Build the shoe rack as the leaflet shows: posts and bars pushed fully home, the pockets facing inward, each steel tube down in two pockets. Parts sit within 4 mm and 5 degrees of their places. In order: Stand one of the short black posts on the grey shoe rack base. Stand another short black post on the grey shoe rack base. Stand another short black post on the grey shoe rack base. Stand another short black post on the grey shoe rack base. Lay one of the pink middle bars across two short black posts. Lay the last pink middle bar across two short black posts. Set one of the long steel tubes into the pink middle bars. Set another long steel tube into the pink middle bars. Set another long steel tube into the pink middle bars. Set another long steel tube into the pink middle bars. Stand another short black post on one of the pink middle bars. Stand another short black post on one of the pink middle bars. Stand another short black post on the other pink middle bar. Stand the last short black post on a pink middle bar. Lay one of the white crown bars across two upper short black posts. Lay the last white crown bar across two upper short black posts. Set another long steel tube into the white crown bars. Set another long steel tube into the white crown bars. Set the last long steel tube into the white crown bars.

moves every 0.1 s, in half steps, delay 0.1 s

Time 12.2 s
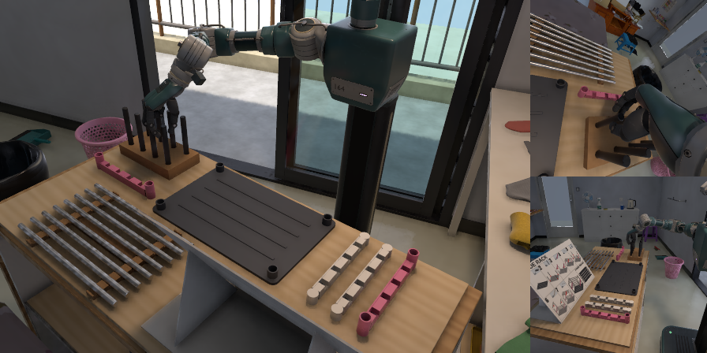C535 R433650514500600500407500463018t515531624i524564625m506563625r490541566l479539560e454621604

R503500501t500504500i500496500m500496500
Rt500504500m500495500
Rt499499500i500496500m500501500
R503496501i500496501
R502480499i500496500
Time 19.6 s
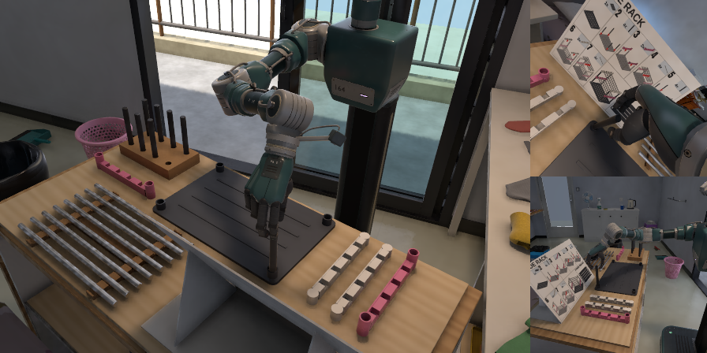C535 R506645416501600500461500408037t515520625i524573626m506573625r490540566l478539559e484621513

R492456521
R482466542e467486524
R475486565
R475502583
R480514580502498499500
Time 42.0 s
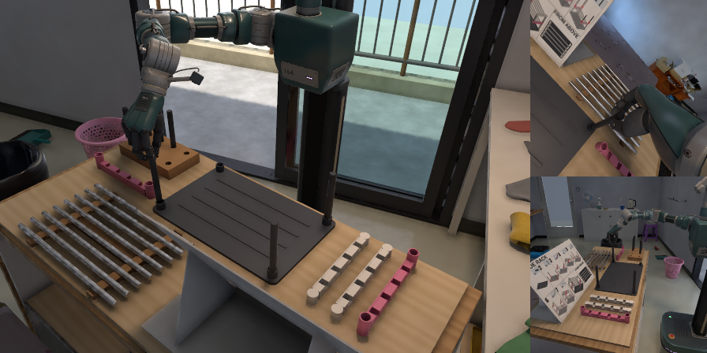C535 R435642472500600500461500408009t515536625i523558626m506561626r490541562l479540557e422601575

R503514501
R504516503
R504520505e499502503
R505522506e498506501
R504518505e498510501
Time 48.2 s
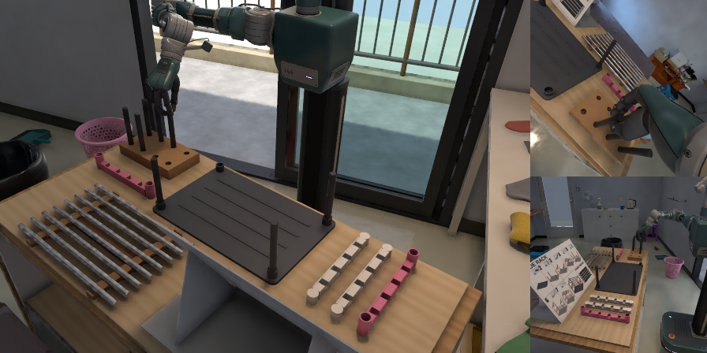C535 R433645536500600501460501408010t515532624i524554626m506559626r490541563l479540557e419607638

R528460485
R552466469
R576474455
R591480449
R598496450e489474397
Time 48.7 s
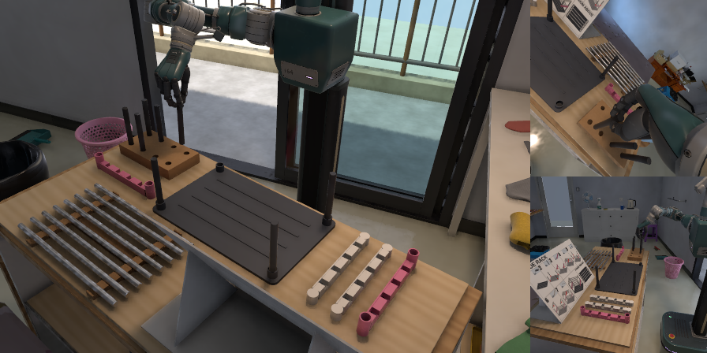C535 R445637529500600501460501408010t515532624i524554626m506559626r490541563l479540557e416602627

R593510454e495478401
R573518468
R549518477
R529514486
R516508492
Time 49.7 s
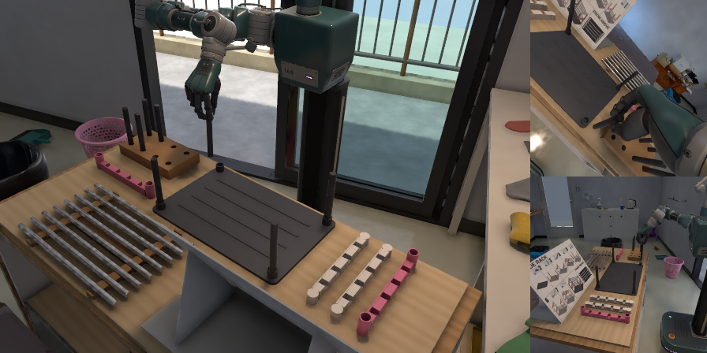C535 R464640519500600501460500408010t515532624i524554626m506559626r490541563l479540557e415597601

hold
hold
hold
hold
hold
R521502492
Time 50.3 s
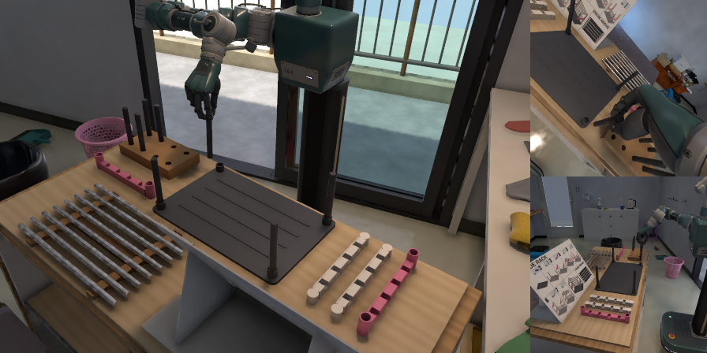C535 R464640519500600501460501408009t515531625i524554625m506558625r490541562l479540556e415597601

R537506485
R543512482
R532514487
R517512494
R508512498
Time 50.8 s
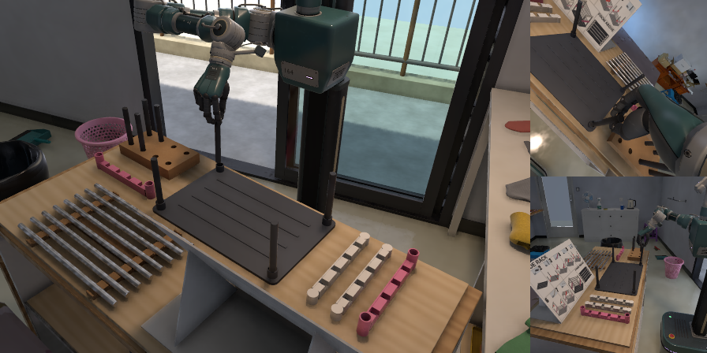C535 R470643516500600501460501408009t515531625i524554625m506558625r490541562l479540556e417597593

R504514498
R503516496
R499520494
R498522492
R498518492e500506500
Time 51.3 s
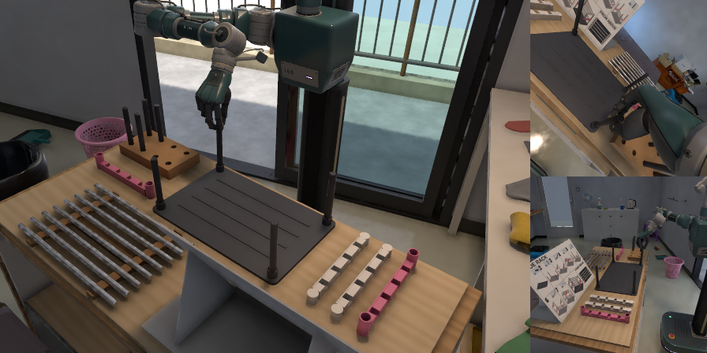C535 R470647515500600501460501408009t515532625i524554625m506558625r490541562l479540556e417600592

R500512496
hold
R503502501
hold
hold
hold
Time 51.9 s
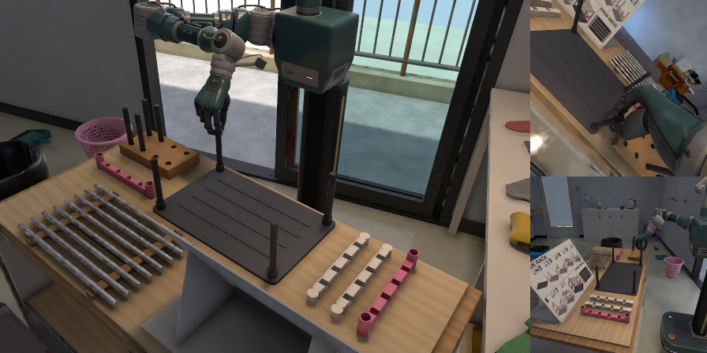C535 R470649514500600501460500408009t516532625i524554625m506558625r490541562l479540556e417601591

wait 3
Rt500503499i500500499m500499500
hold
hold
Ri500499500
Rt500501500i500499500m500499500
Rt500499500i499500500m500501500
Rt500498500i500501500
Rt500498500i500502500m500502500
Rt500497500i500503500m500503500
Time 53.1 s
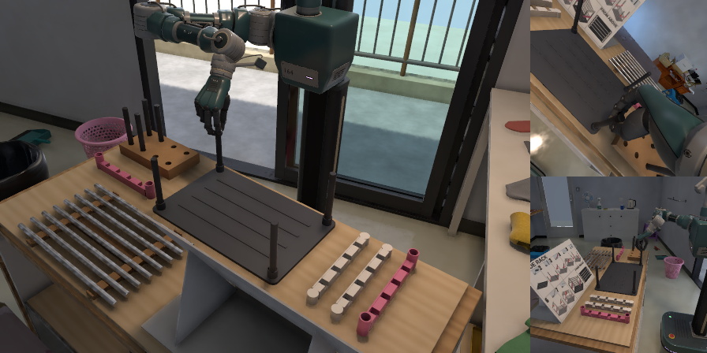C535 R470650514500600501460500408011t515531625i523555625m506559626r490541562l479540556e417601591

Rt500495500i500508500m500506500r500500501l500500501
Rt500491500i500514501m500510500r500500502l500500502
Rt500495500
Ri500507500r500500502
Rl500500501
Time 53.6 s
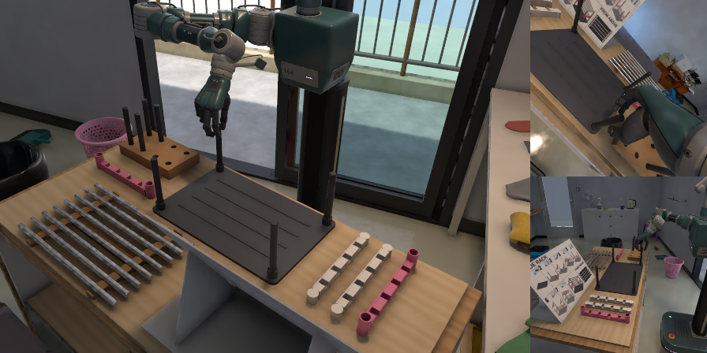C535 R470650514500600501460500408031t515523625i524568626m507569626r490541564l479540558e417601591

hold
R503496501
R503478501
R502458499
R506450495500492500500
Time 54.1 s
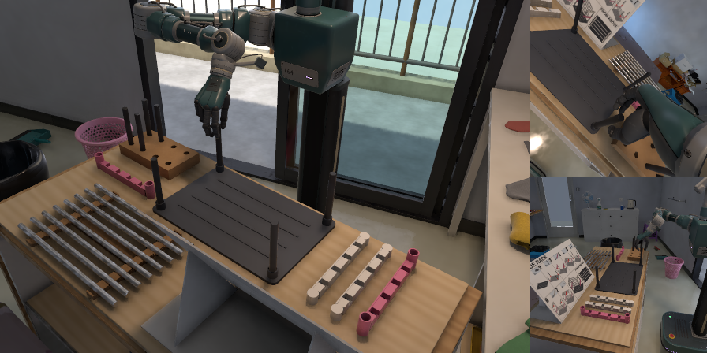C535 R470648514500600501460501408033t515523625i524570625m507571626r490541565l478540559e417600591

R513456490500480500500
R527468477500470500500
R538482462500464500500
R548502451500460500500e510502460
R551518443500460500500
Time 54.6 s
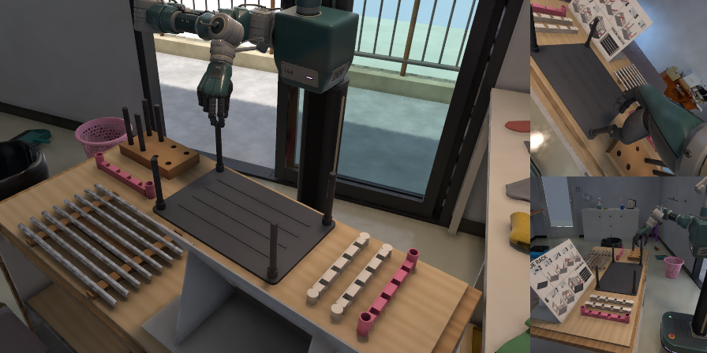C535 R474639510500600501478501402033t515523625i524570625m507571626r490541565l478540559e418596589

R549534440498460501500
R545548435497460499500
R539562433499460498500
R535570428499460498500
R534572422498460501500e525546444
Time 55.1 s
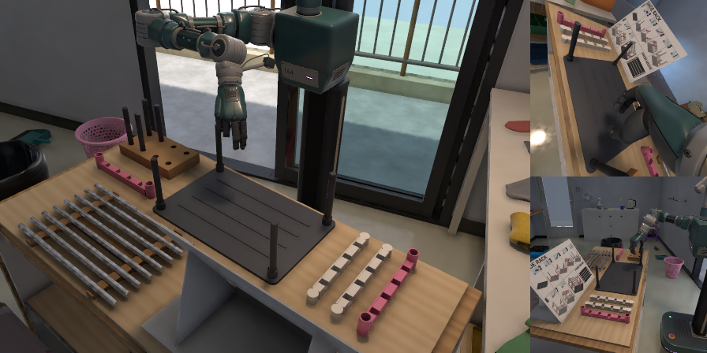C535 R485648494499600501513501401033t515523625i524570625m507571626r490541565l478540559e422603575

R533570419498460501500
R533562420497462499500
R534556427497466499500
R529542444497474499500
R522530463498480501500
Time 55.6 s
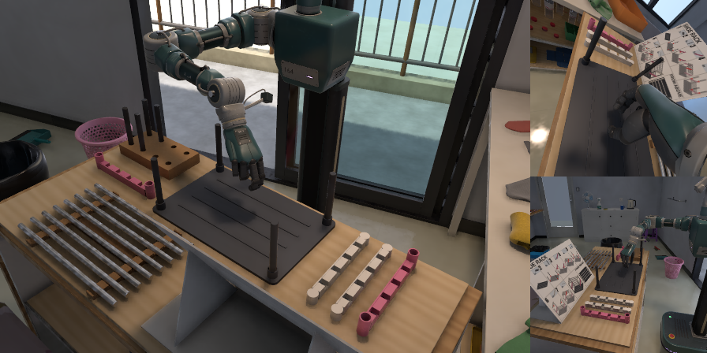C535 R493665474499600501546501411033t515523625i524570625m507571626r490541565l478540559e431614559

R514514482
R506506495
R503500501500500500500
hold
hold
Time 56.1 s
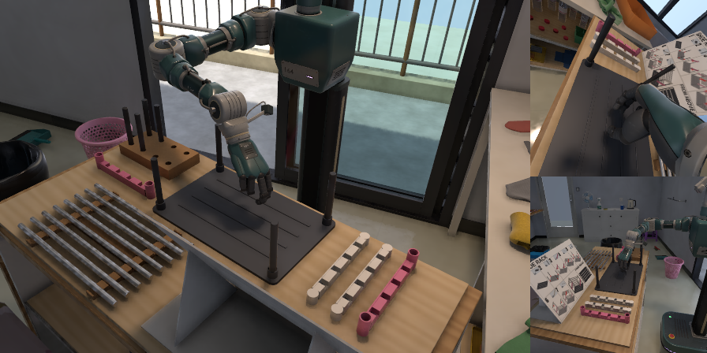C535 R496669469499600500554501416033t515523625i524570625m507571626r490541565l478540559e434617555

hold
R503492501e501488497
R503476501e500472500
R503458501e500458500
R503450501e500454500
R503458501e500458500
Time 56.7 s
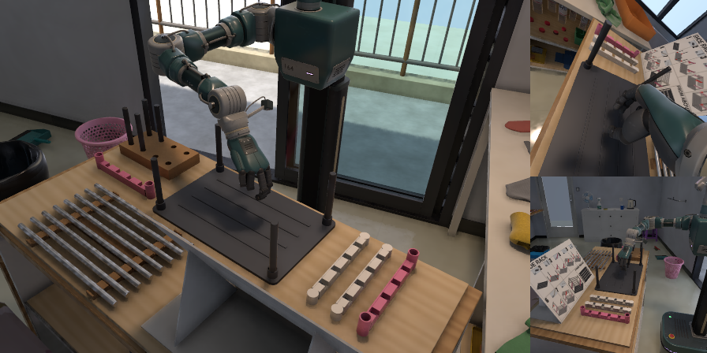C535 R495664469499600500554501416033t515523625i524570625m507571626r490541565l478540559e434612555

R502472499e500472500
hold
hold
hold
hold
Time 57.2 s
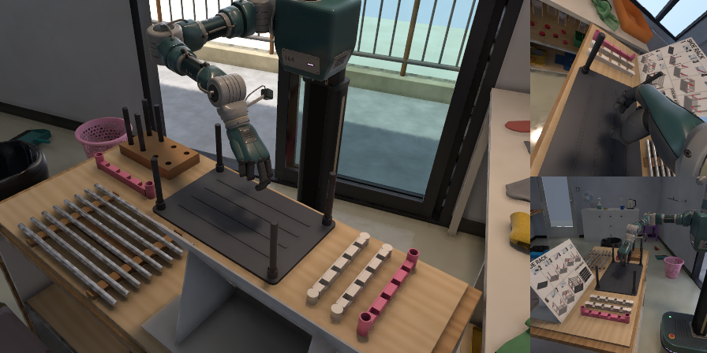C535 R495658469499600500554501416033t515523625i524570625m507571626r490541565l478540559e434605555

hold
B500502500
B500509500
B500519500
B501531500
R508500498 B501542500
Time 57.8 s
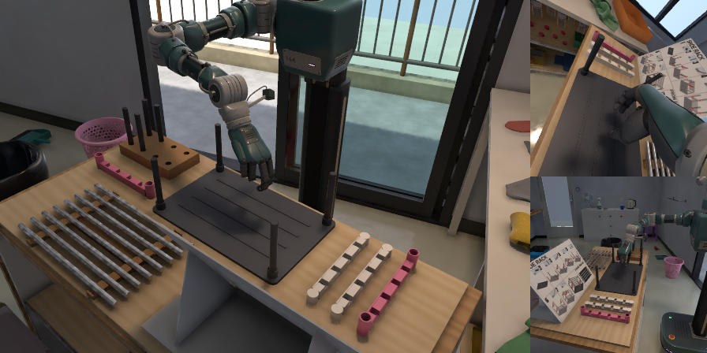C535 R497658467499600500554500416033t515523625i524570625m507571626r490541565l478540559e437605553

B501552500
B501559500
B501564500
B502567500
B502569500
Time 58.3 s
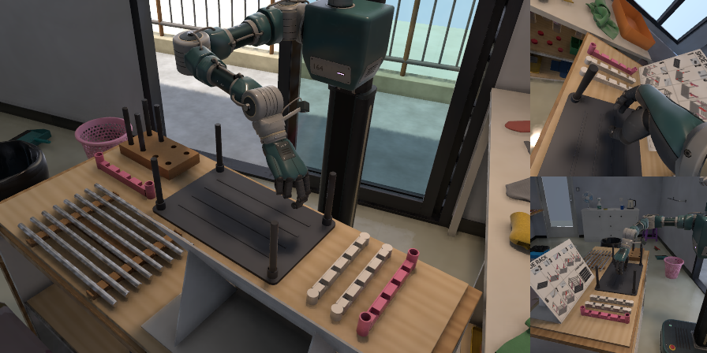C535 R519658450499600500554501416033t515523625i524570625m507571626r490541565l478540559e457605536

B502568500
B501564499
B501559499
B501552500
B501544500
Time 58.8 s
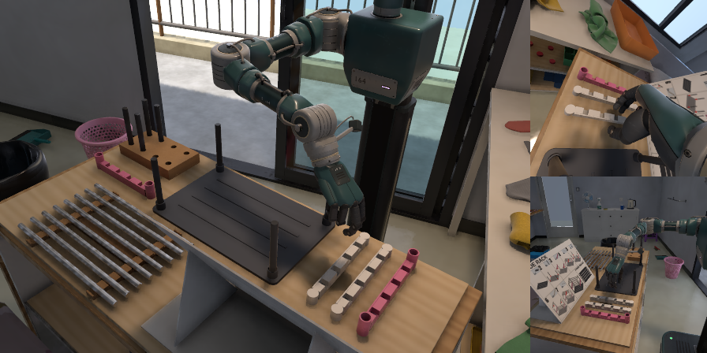C535 R544658429499600501553501415033t515523625i524570625m507571626r490541565l478540559e483605515

B501533500
B500522500
B500510500
hold
hold
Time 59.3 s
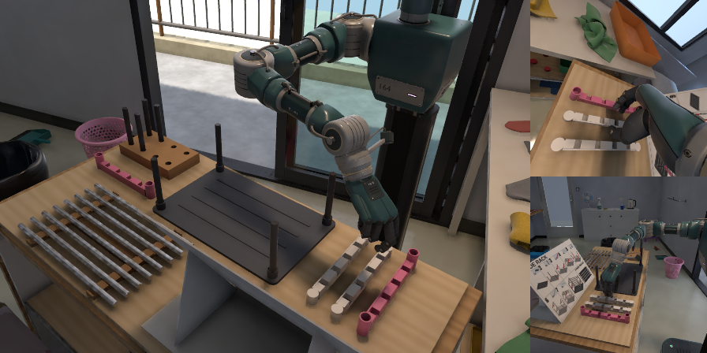C535 R557658419499600501554501416033t515523625i524570625m507571626r490541565l478540559e495605506

hold
hold
hold
R513508490500494500500
R522518476500486500500
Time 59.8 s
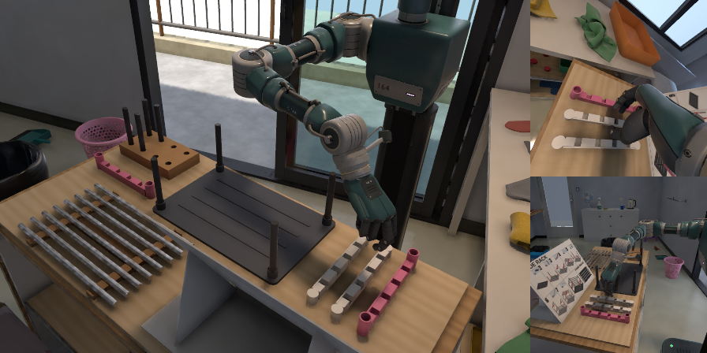C535 R556658420499600500553501415033t515523625i524570625m507571626r490541565l478540559e495605506

R532534461500476500500
R538544449500470500500
R536546445500470500500
R530542451498472501500
R521532466498478501500
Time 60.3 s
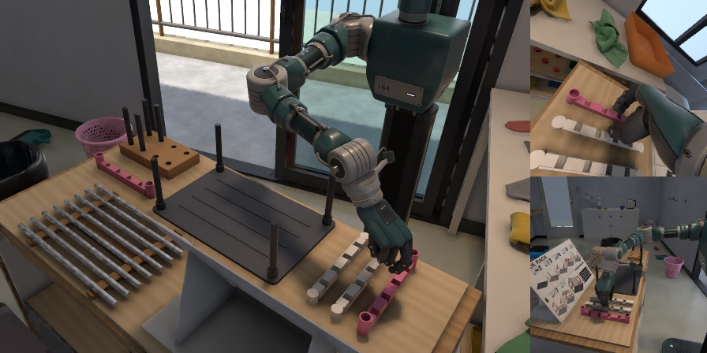C535 R563667409499600501569501428033t515523625i524570625m507571626r490541565l478540559e506613496

R514524478498486501500
R508514489500492500500
R505508496
R504502498
R502500499498500501500
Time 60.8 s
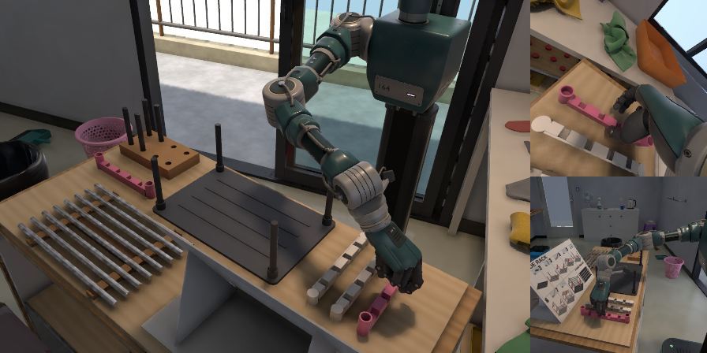C535 R566672404499600501578501437033t515523625i524570625m507571626r490541565l478540559e514618491

hold
hold
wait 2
R499498503
R497498504
hold
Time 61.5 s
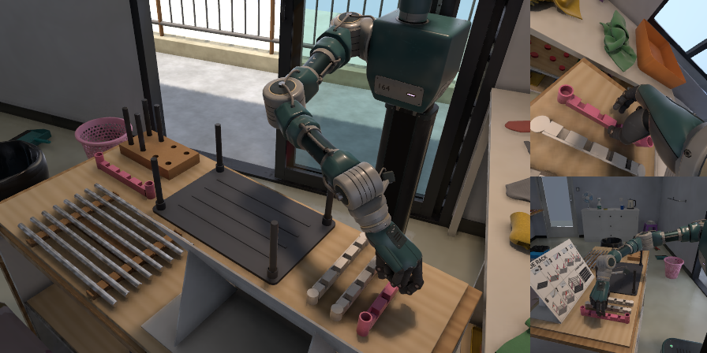C535 R566672403499600500578501437033t515523625i524570625m507571626r490541565l478540559e514618491

hold
hold
R502508504
R501516506
R501522506
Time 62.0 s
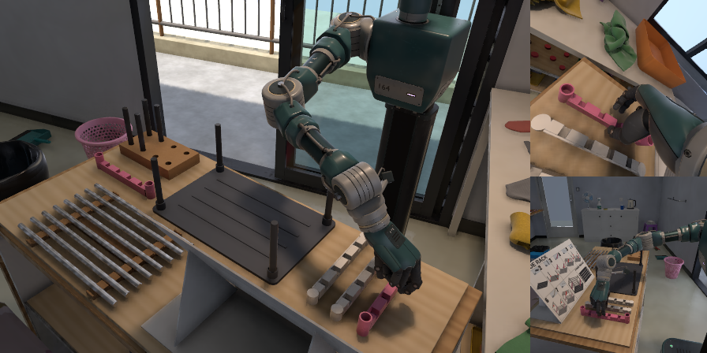C535 R566673404499600500578501437033t515523625i524570625m507571626r490541565l478540559e513618491

R502522504499500498500
R501524502
R501522502e505508497
R502514499
R503508501
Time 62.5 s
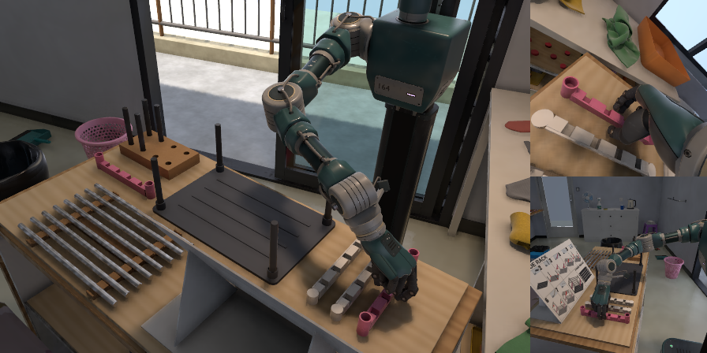C535 R565679404500600500578500437033t515523625i524570625m507571626r490541565l478540559e514621492

hold
R501502502
hold
hold
Rt500504500i500498500m500496500
R503502501t500509500i500492500m500491500
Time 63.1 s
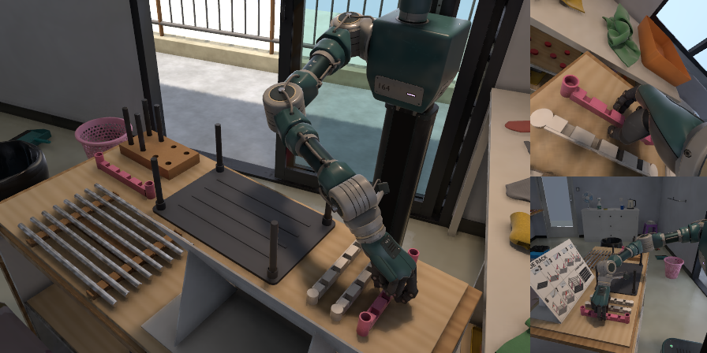C535 R565680404500600500578500437033t515523625i524570625m507571626r490541565l478540559e514622492

Rt500504499i500496500m500497499
Rt501512497i499495499m500495498r500500499
Rt502524491i498489496m499489495r500500497l501500498
R501498502t504535485i498483494m499483493
Rt504534483i498481493m499482491r500500497l501500497
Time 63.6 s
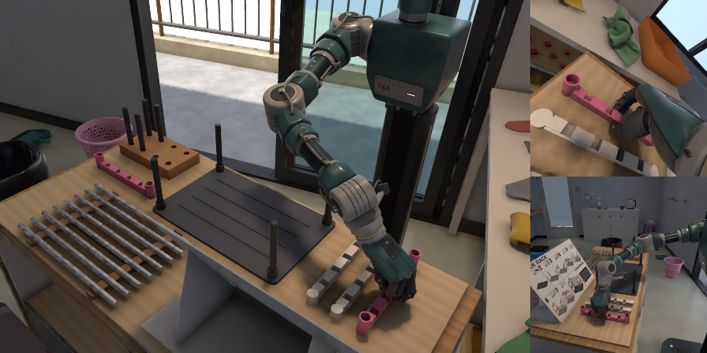C535 R565680404500600500578500437015t516534623i523564625m506563624r490541564l479540558e514622492

Rt504533484r500500497
Rm499482491l500500498
R501496502r500500497l500500498
R500478504t503532485i497483494m498483492l500500498
R495456509t503530485i497484494r500501497l500501498
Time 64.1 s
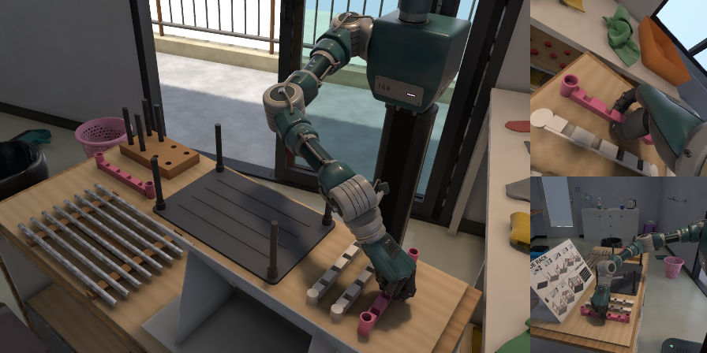C535 R565680404500600500578500437014t516534623i524563625m508563624r491541559l479540554e514622492

R479432521t503529487i498485495m498484493l500501498
R461418534t503528488m499485494l500501498
R446412545t502527488i498485495r499501499e440456537
R441416552t502526489i498486495r499501499l500501499e439454544
R436422557t502525489m499486493r499501499e439458553
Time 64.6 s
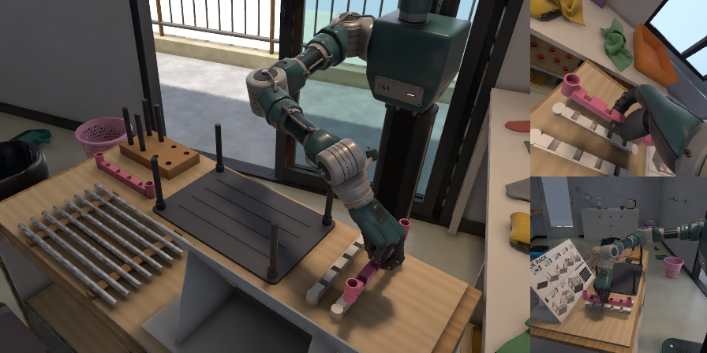C535 R557662412500600500578500437014t516534623i523563625m506563625r490542557l478541551e504614498

R432424558t502524490i498487496m499487494r500501499
R428430558
R426434559503498501500
R424440560
R421444561t502523490e459476568
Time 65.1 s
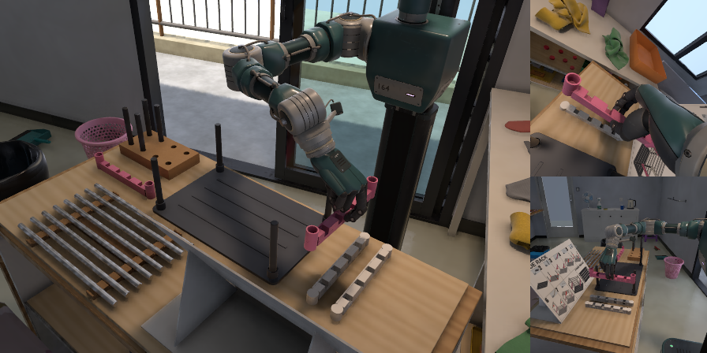C535 R538644426500600500578500437014t516534623i523563625m506563625r490543556l478542551e489605513

R417452563e462478571
R416458566e465484576
R414468567t502525490i499487495
R412476568
R410484567
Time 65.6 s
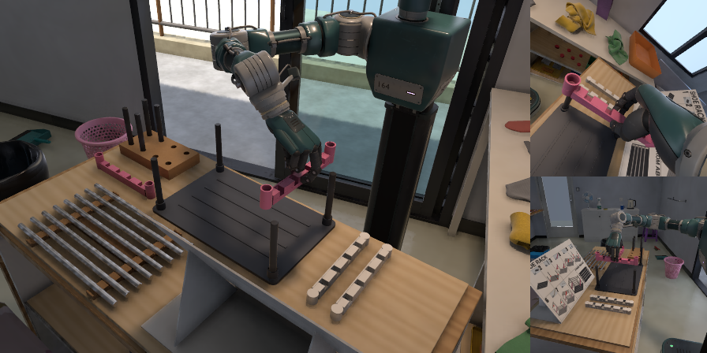C535 R517633443500600500578500438014t516534623i523563625m506563625r490543556l478542551e480601532

R411492568
R411502570t502526489m500486494e486504573
R411510570e489504571
R411514570e493506570
R411516570e496506562
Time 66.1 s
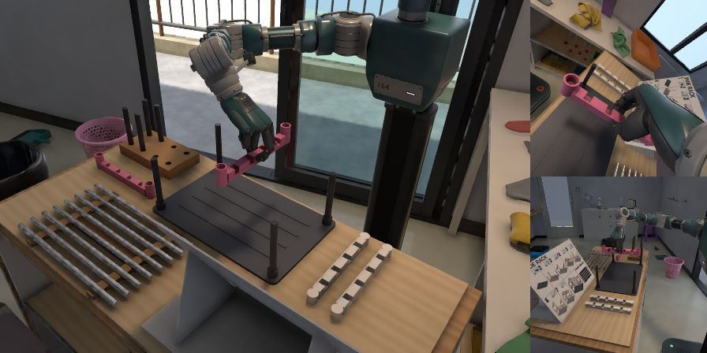C535 R493633461500600500578500438014t516533623i523563625m507563625r490543556l478542551e476602551

R414516571e499506558
R415514573e500506553
R415512573e502506546
R412508572e503502539
R413504569e502500528
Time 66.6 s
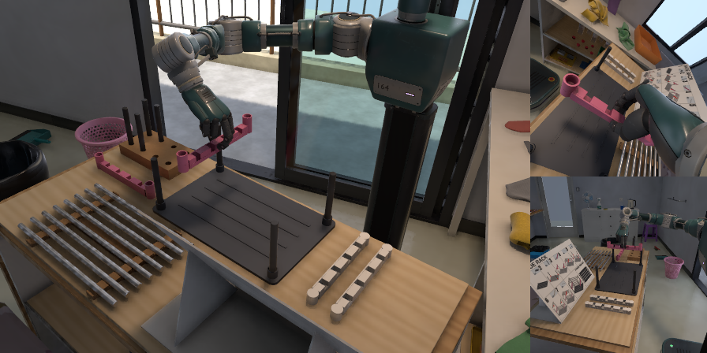C535 R470637480500600500578500438014t516533623i523563625m507563625r490543556l478542551e475603566

R418500565e502492523
R435498550e500494509
R453496535
R474496519
R487496510
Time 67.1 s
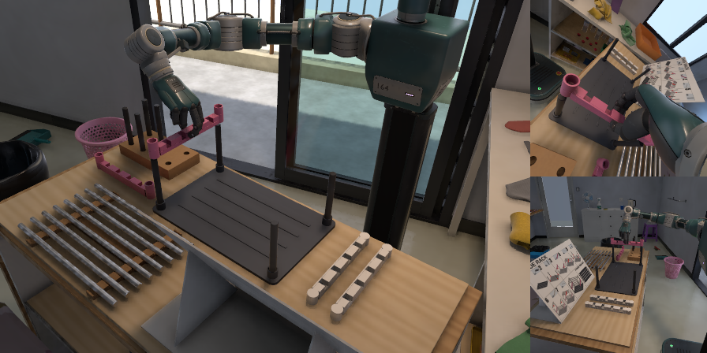C535 R453637493500600500578500438014t516533623i523563625m507563625r490543556l478542551e476602571

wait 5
R504498500
hold
R504498500
hold
hold
hold
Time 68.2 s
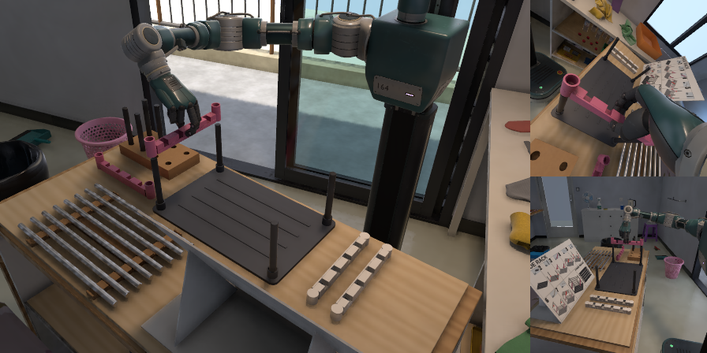C535 R452637494500600501578500438014t516533623i523563625m507563625r490543556l478542551e476602571

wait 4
R506506504497500499500
R507514506495502498500
R505514506
R504510503
R504508500
R504510500
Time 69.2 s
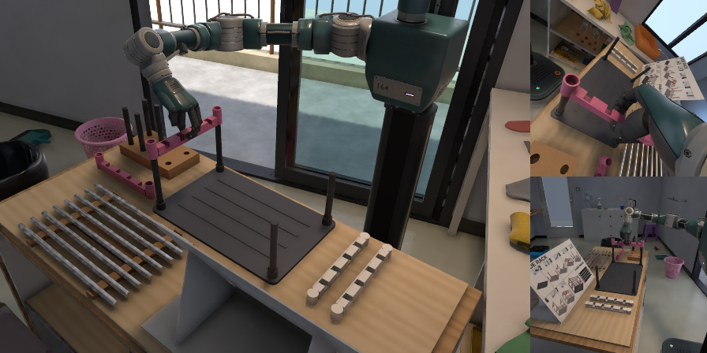C535 R452640495501600499578498437014t516533623i523563625m507563625r490543556l478542551e476603573

R503510501
R503510501
hold
hold
hold
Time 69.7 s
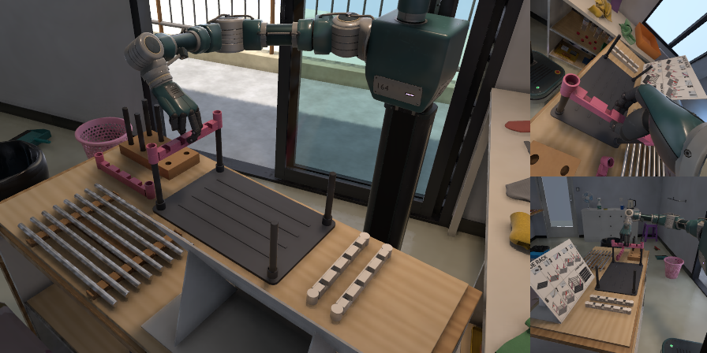C535 R452643495501600499578498437014t516533623i523563625m507563625r490543556l478542551e476604574

R503504501
R503510501498498501500
R503512501
R503510501
R503510501
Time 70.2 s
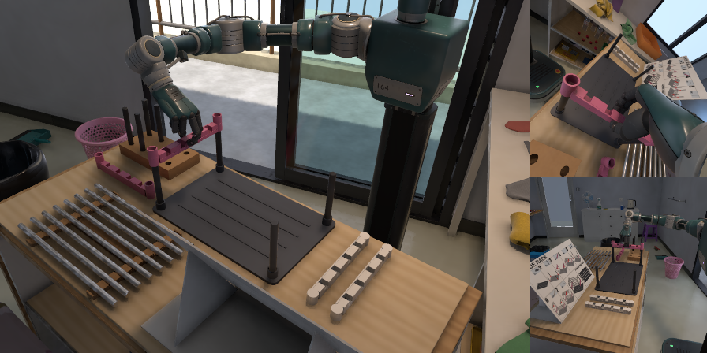C535 R452645495501600498578498438014t516533623i523563625m507563625r490543556l478542551e476605574

R503510501
hold
hold
R503504501503500501500t501513496i499494499m499493497
Rt501500500i500499500m500499500
Rt500499500i500501500m500501500
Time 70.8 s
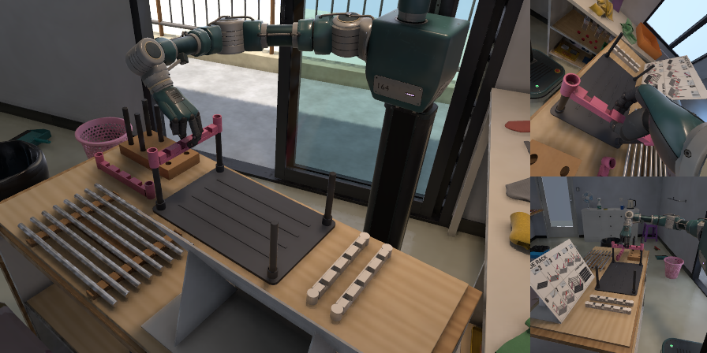C535 R452646495500600498578498438014t516533623i523563625m507563625r490543556l478542551e476605574

Rt500499500i500502500m500502500
Rt500499500i500502500m500502500
Rt500498500i500503500m500503500
Rt499492500i500507500m500506500r500499504l501498502
Ri500506500l501497503
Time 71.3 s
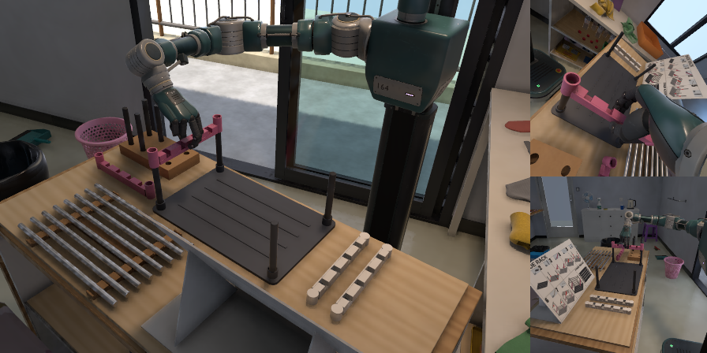C535 R452647495500600499578499438020t516530624i524566625m507566625r490543556l478542551e476606574

Ri500503500r500497504l500498505
Rm499501500r500499505
R503486501l501500503
R503464501r500501503l501500502
R500450500500510500500r500500502
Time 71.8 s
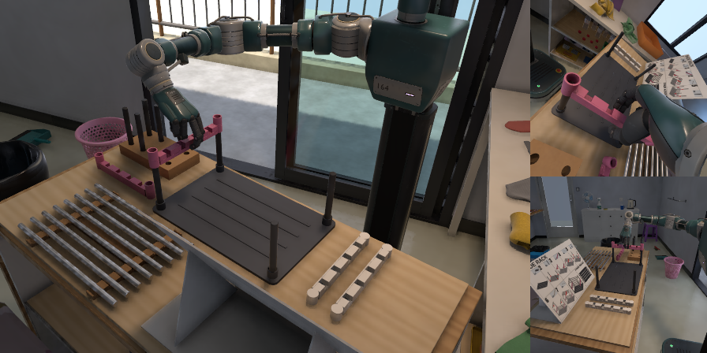C535 R452646495500600499578499438033t515523624i524571625m506571625r490540563l478539557e476605574

R492454502500528500500r500500502l500500502
R477466507500546500500
R455478512500558500500e508488536
R439492515500564500500e506488532
R429512518500566500500
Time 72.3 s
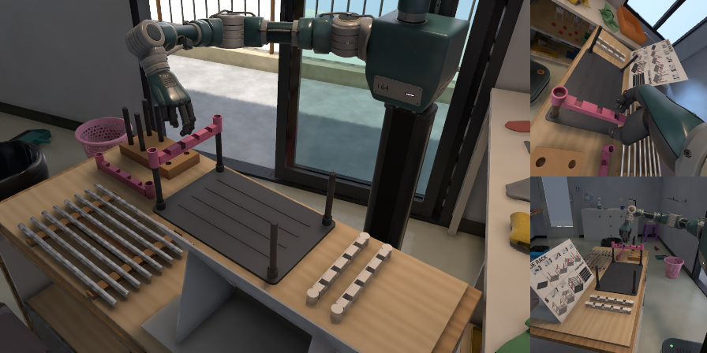C535 R447637496500600499558499418033t515523624i524571625m506571625r490541566l479539559e477602579

R424534518500566500500
R423552519500566500500
R440548513500552500500
R470526507500526500500
hold
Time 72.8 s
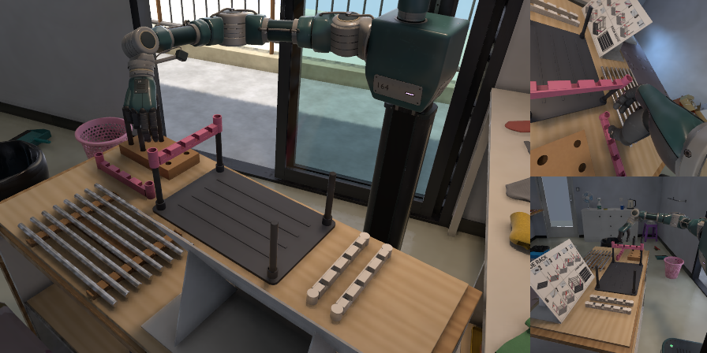C535 R428645500501600499506499400033t515523624i524571625m506571625r490541566l479539559e479603584

hold
hold
R503500501
hold
R503500501
